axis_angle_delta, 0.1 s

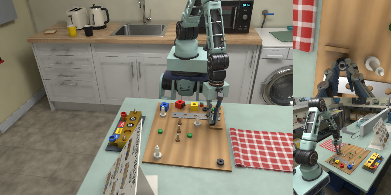R 450 177 44, 1 1 -100, 47 -88 0, 15. Base. Camera 1386 148 709, -82 -25 -51, -26 96 -5

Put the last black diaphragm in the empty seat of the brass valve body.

position: 0.2 -0.3 3.0; rotation: 0.05 -0.11 0.99 0.3; gripper: 0.0
base: 0.0 0.0 0.0
